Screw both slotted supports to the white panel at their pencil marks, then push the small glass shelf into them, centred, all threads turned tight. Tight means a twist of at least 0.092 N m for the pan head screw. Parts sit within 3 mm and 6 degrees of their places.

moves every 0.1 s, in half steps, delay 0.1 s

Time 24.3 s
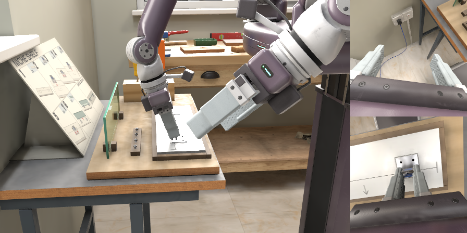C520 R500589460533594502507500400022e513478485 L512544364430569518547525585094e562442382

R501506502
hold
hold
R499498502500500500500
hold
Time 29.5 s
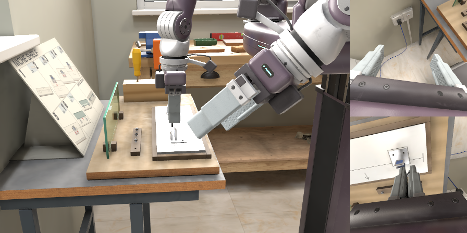C520 R502577456499600500507500400008e526461483 L513544364430569518547525585094e562442382

R530526510
R515534504
R506536502
R502526501
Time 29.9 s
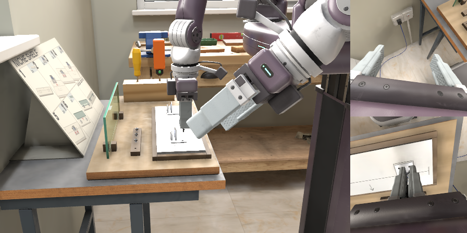C520 R507583458500600500507500400008e528462482 L512544364430569518547525585094e562442382

hold
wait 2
R501498502
R501500502
R499504504
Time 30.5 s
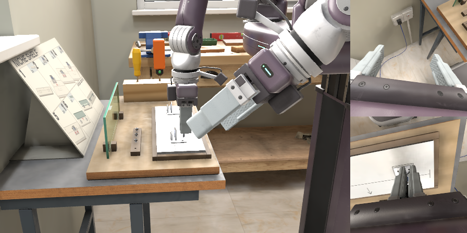C520 R507585458500600500507500400008e527465481 L512544364430569518547525585094e562442382

R497506503
R499506502
R501506502
R502504501
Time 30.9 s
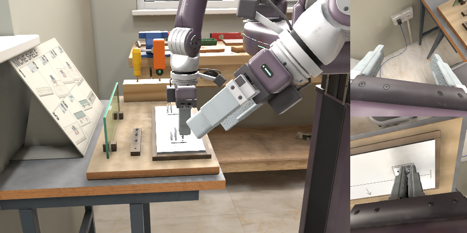C520 R507587458500600500507500400008e527466481 L512544364430569518547525585094e562442382

R502504501
hold
R501500502
R501500502
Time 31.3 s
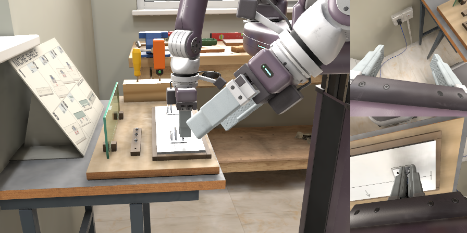C520 R507588458500600500507500400008e527467481 L512544364430569518547525585094e562442382

R501502502
R501502502
R501502502
R503504503
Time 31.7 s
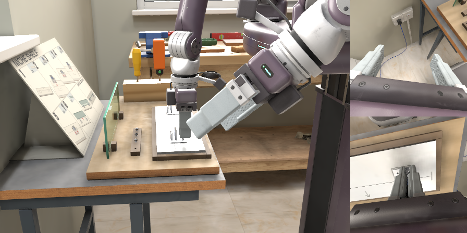C520 R507589458500600500507500400008e526468481 L512544364430569518547525585094e562442382

hold
hold
R501498502
hold
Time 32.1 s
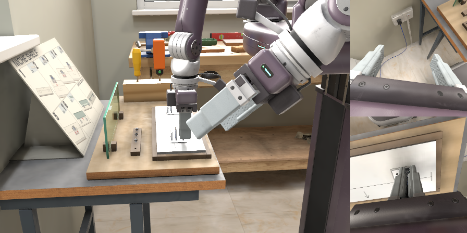C520 R507589458500600500507500400008e526468481 L512544364430569518547525585094e562442382

hold
hold
hold
hold
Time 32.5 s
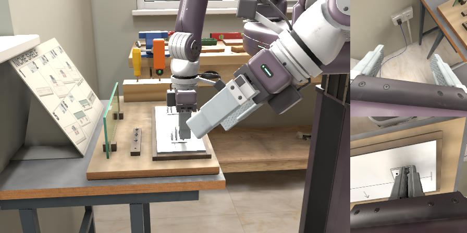C520 R507589458500600500507500400008e526468480 L512544364430569518547525585094e562442382

R503498503500500500510
R503498503500500500508
hold
hold
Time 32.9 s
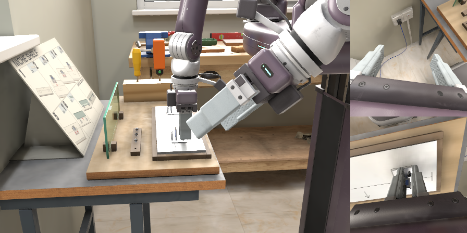C520 R507589458500600500507500400016e526468480 L512544364430569518547525585094e562442382

R501490502
R501472502
R501456502
R501448502
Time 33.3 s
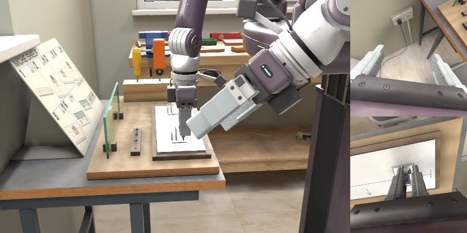C520 R507585458500600500507500400016e527466481 L512544364430569518547525585094e562442382

R499454504
R490472508
R472488511500500500506
R447498519
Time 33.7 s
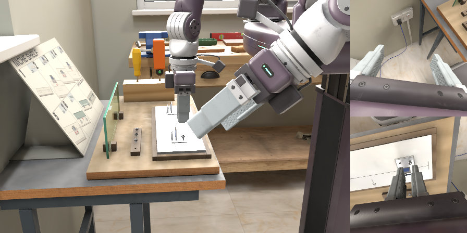C520 R505578459500600500507500400019e529459484 L513544364430569518547525585094e562442382

R428504521
R422514518
R423522510
R424528504
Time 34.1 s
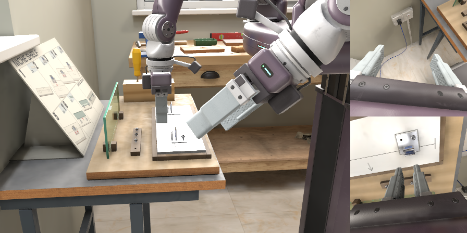C520 R490580462500600500507500400022e521463487 L512544364430569518547525585094e562442382

R435528501
R452522499
R469514500
hold
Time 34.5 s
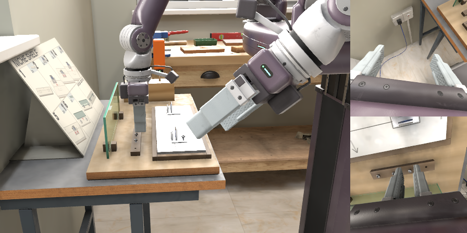C520 R477585462501600500507500400022e513473488 L512544364430570518547525585094e562442382

R498500501
hold
hold
R500514500
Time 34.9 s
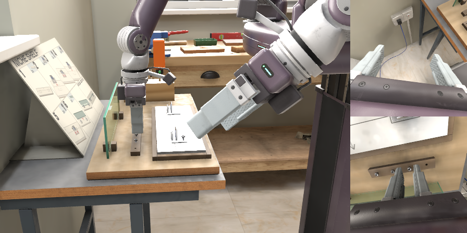C520 R476586462500600500507500400022e512475488 L512544364430569518547525585094e562442382

R500528500
R500532500
R500528500
R501514502
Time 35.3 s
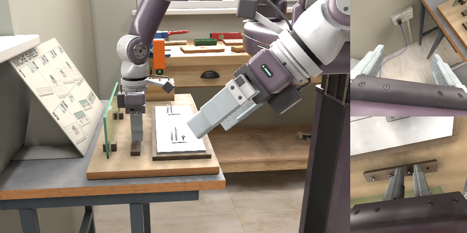C520 R475592461500600500507500400022e511479487 L512544364430569518547525585094e562442382

hold
hold
hold
R502498501500500500478
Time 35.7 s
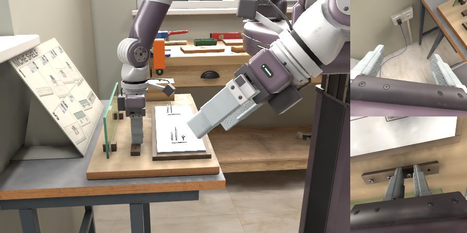C520 R476593461500600500507500400022e511481487 L512544364430569518547525585094e562442382

hold
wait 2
R501496502
R501482502
R503466503
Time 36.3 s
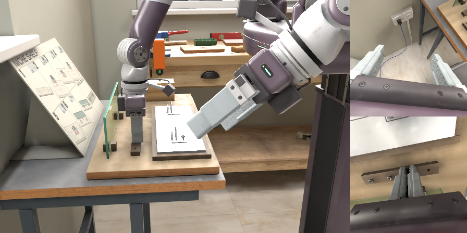C520 R476593461500600500507500400008e511480487 L512544364430569518547525585094e562442382

R512458503
R524456503
R551458504
R575460506
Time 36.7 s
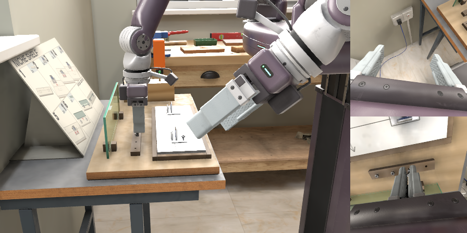C520 R478585462499600500507500400008e513473488 L512544364430569518547525585094e562442382

R595462508
R603468512
R588484512
R568502510
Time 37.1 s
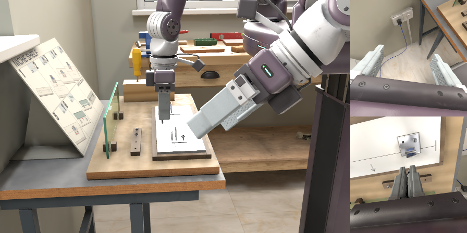C520 R496577463499600500507500400008e524459488 L512544364430569518547525585094e562442382

R543520508
R524532504
R510536503
R504532501
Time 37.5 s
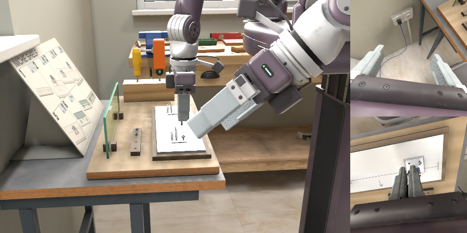C520 R506580465500600500507500400008e527460486 L512544364430569518547525585094e562442382

R503518503
R501504502
hold
hold
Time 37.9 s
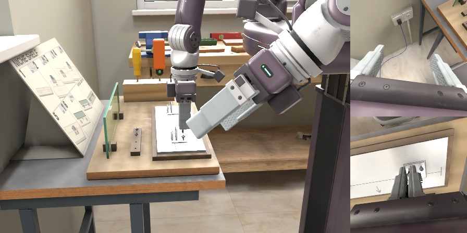C520 R507585465500600500507500400008e526463485 L512544364430569518547525585094e562442382

R502502501
R500506500
R499506502
R499506502
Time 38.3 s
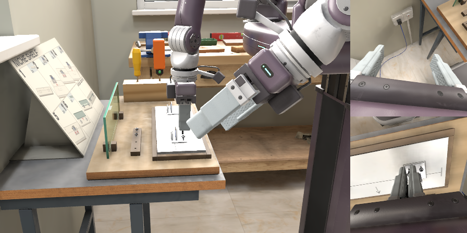C520 R507586465500600500507500400008e526464484 L512544364430569518547525585094e562442382

R501506502
R501506502
R502504501
R502502501
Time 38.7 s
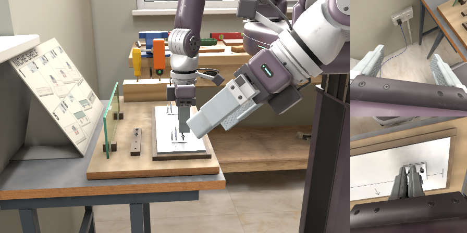C520 R506588465500600500507500400008e525465484 L512544364430569518547525585094e562442382

R502502501
R501504502
R501504502
R501502502
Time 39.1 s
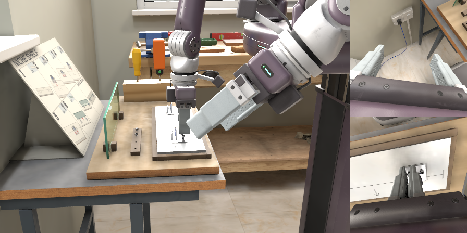C520 R507589465500600500507500400008e525466484 L512544364430569518547525585094e562442382

R501502502
R501498502
hold
hold
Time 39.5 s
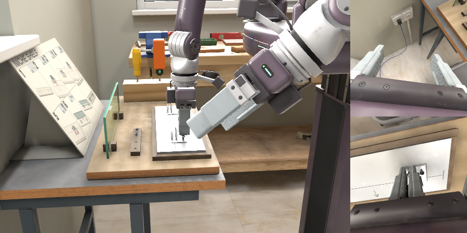C520 R507589464500600500507500400008e525467484 L512544364430569518547525585094e562442382

hold
hold
hold
R501498502500500500510
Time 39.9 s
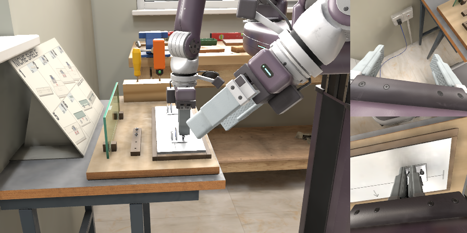C520 R506589464500600500507500400008e525467484 L512544364430569518547525585094e562442382

R501498502500500500508
hold
hold
R502494501
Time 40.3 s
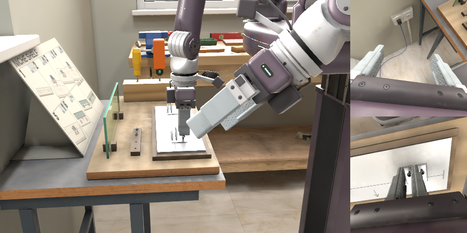C520 R506589465500600500507500400016e525467484 L512544364430569518547525585094e562442382

R501476502
R501458502
R497450503
R490454508
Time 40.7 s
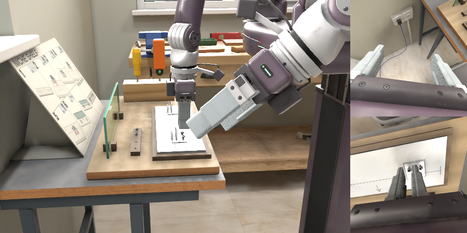C520 R506583465500600500507500400016e526463485 L512544364430569518547525585094e562442382

R467470514
R443492519500500500506
R422518520
R412536519
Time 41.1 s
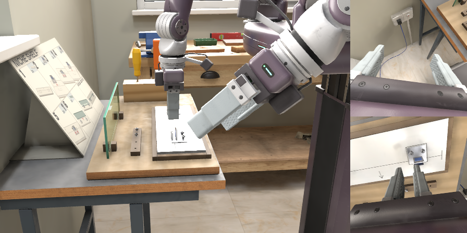C520 R497579467500600499507499400022e524459489 L513544364430569518547525585094e562442382

R414536520
R422526520
R439512516
R461502512
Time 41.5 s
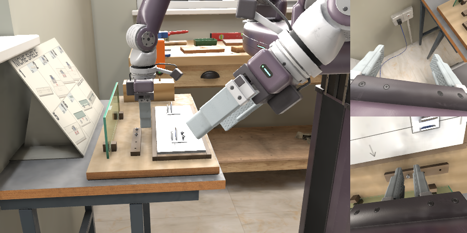C520 R479586471501600500507500400022e513470492 L512544364430570518547525585094e562442382

R481500507
R495500503
hold
hold
R501514502
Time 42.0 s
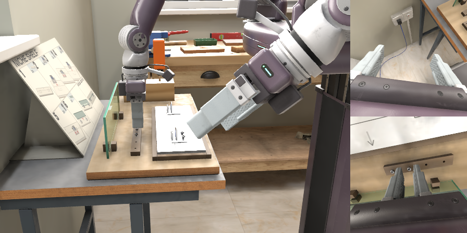C520 R475586471500600500507500400022e510472493 L512544364430569518547525585094e562442382

R500528500
R500532500
R501526502
R501514502
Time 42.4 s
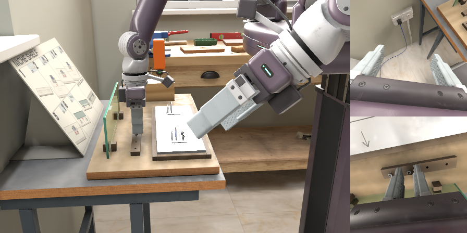C520 R475591471500600500507500400022e509476493 L512544364430569518547525585094e562442382

R501502502500502500478
hold
R502498501
hold
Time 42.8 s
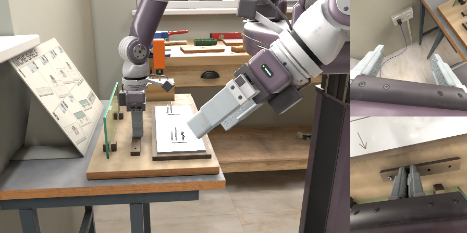C520 R475593471500600500507500400008e509478493 L512544364430569518547525585094e562442382

R501496502
R501482502
R501466502
R506460508
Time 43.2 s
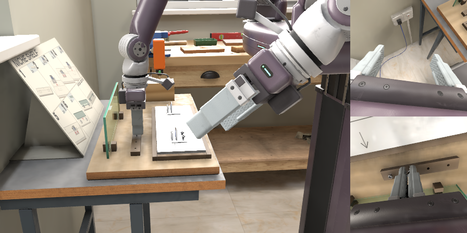C520 R475591471500600500507500400008e509477493 L512544364430569518547525585094e562442382

R514464518
R527474537
R540484557
R556486576
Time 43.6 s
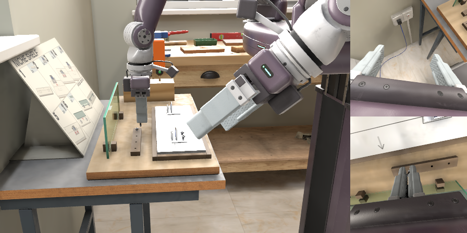C520 R479584477500600500507500400008e511469496 L512544364430569518547525585094e562442382

R564486590
R571486596
R571486596
R565488588502500501500
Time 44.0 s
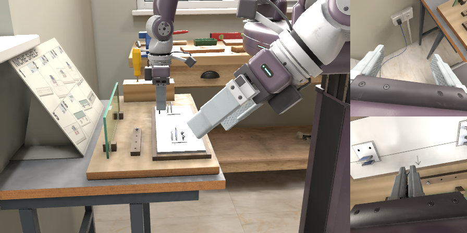C520 R492581496500600499507499400008e515459505 L512544364430569518547525585094e562442382

R555492578
R542502557
R529512539
R513524520
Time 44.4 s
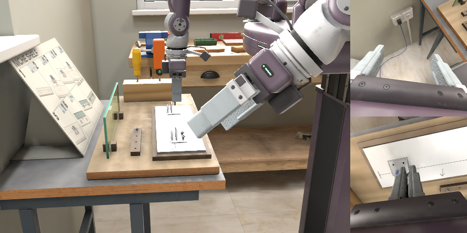C520 R502580510499600500507500400008e518455515 L513544364430569518547525585094e562442382

R504528507
R501518502
R501506502
hold
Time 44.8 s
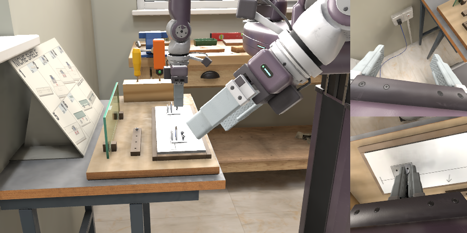C520 R503585512500600500507500400008e515459515 L512544364430569518547525585094e562442382

hold
hold
R501502504e507504504 Le501500498
R502506509500498500500e505506505
R502506509e505510505 Le501500498
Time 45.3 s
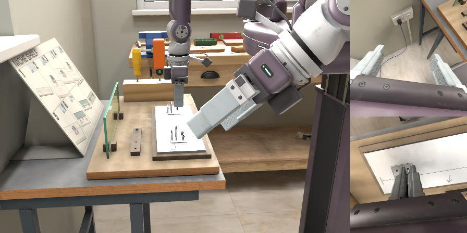C520 R503585512499600500507500400008e516459516 L512544364430569518547525585094e562442382

R501506504e503506503
R501506502e500506500
R502504501e498504499
R502504501e498504499
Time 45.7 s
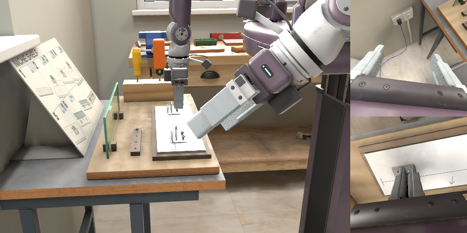C520 R503587513500600500508500400008e516461516 L512544364430569518547525585094e562442382

R501504502e500506500
R501504502
R501502502
R501504502
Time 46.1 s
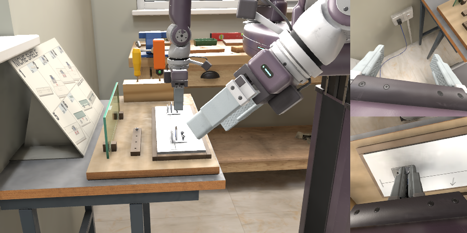C520 R503588513500600500508500400008e516462516 L512544364430569518547525585094e562442383

R501504502
Re506506502 Le501500498
R501498502
R501498502
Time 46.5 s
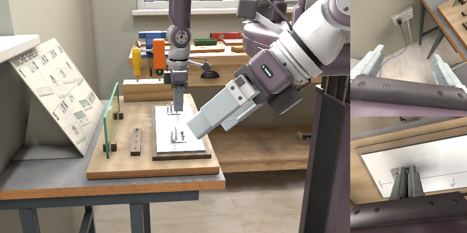C520 R503589513500600500508500400008e516463516 L512544364430569518547525585094e562442382

hold
hold
hold
hold
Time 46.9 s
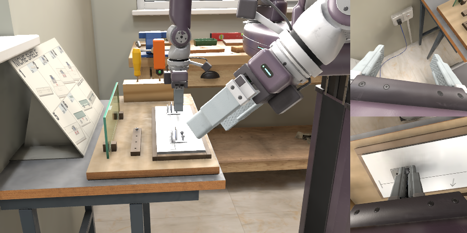C520 R503589513500600500508500400008e517463516 L512544364430569518547525585094e562442382

R501498502500500500510
R501498504500500500508
hold
hold
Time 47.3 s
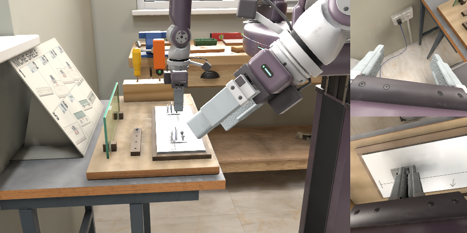C520 R503589513500600500508500400008e517463516 L512544364430569518547525585094e562442382

hold
hold
R502498501
R502482501
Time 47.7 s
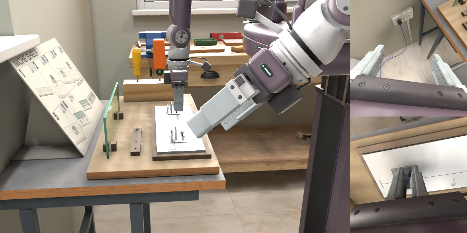C520 R503589513500600500508500400016e517463517 L512544365430569518547525585094e562442382

R502464501
R500454500
R497454497
R484470483
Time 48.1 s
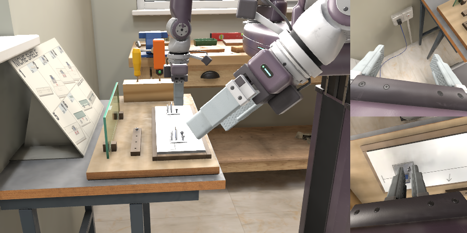C520 R503583513499600500508500400016e520457517 L512544364430569518547525585094e562442382

R469490469501500498506
R452506449
R436516432
R429520426
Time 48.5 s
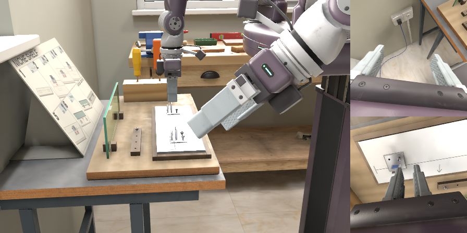C520 R497579505500600501508501400022e519456513 L513544364430569518547525585094e562442382

R429518426498502501500
R436516432
R444514441
R457512453
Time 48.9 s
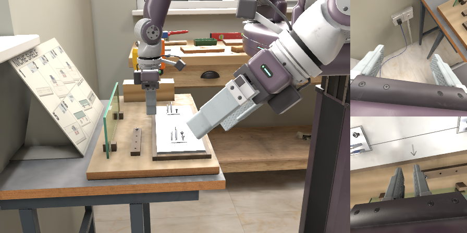C520 R482584489501600501507501400022e513466504 L512544364430570518547525585094e562442382

R470508467
R484502483
hold
hold
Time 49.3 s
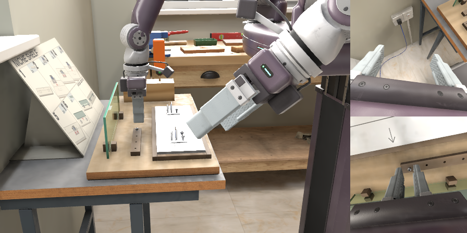C520 R475586481500600501507501400022e510471500 L512544364430570518547525585094e562442383

hold
R499514502
R499530502
R499532502
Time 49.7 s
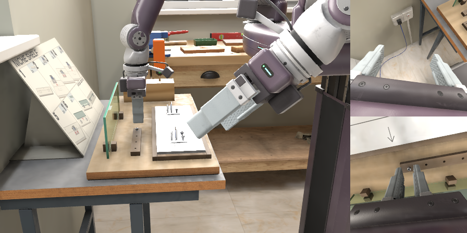C520 R474587481500600500507500400022e510472500 L513544364430569518547525585094e562442382

R502526501
R504514501
R501502502499500502478
R501498502
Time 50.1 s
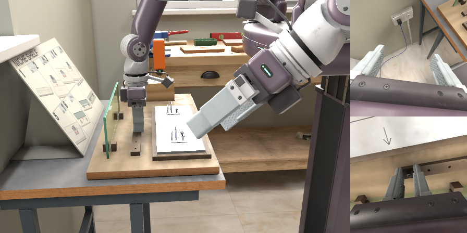C520 R474593481500600500507500400022e509477499 L512544364430569518547525585094e562442382

hold
hold
R501496502
R501482502
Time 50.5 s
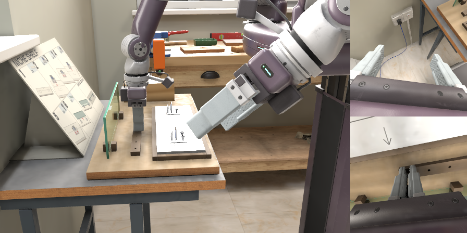C520 R474593481499600500507500400008e509477499 L512544364430569518547525585094e562442382

R503466503
R508454508
R517452519501500498500
R534452543
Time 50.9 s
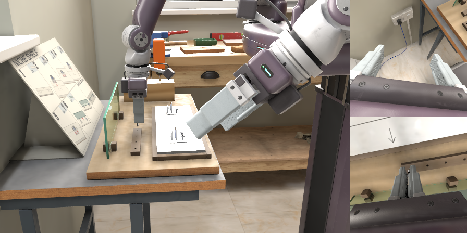C520 R475586482499600500507500400008e511471500 L512544364430569518547525585094e562442382

R553456564
R566468583
R575480596
R578490600
